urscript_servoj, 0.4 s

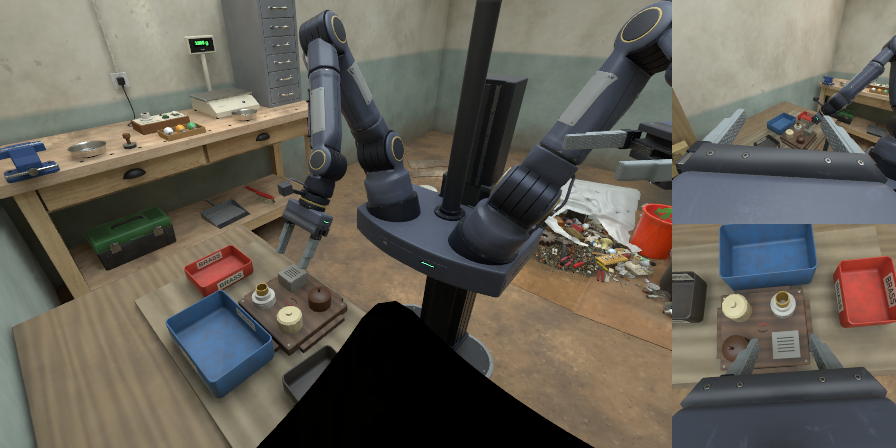R joints -10 24 8 127 90 -29 93, 458 -133 117, 54 0 -84, 0 -100 0, 72. L joints 4 -21 -42 109 56 91 69, 304 327 433, 63 -77 -7, -77 -63 -7, 110. Torso joints 509. Base. Camera 816 380 591, -59 -60 -54, -71 71 -2
servoj([-0.1803, 0.4194, 0.1432, 2.2117, 1.5756, -0.5104, 1.6247]) # right
rq_move(88) # right
servoj([0.0773, -0.3729, -0.7376, 1.9052, 0.9852, 1.5850, 1.2093]) # left
rq_move(0) # left
set_torso([0.509])
set_base([0.000, 0.000, 0.0000])

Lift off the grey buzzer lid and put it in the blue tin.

servoj([-0.1735, 0.4718, 0.1213, 2.2197, 1.4416, -0.4958, 1.7502]) # right
servoj([0.0768, -0.3715, -0.7376, 1.9044, 0.9858, 1.5848, 1.2094]) # left
set_base([0.000, 0.000, -0.0001])
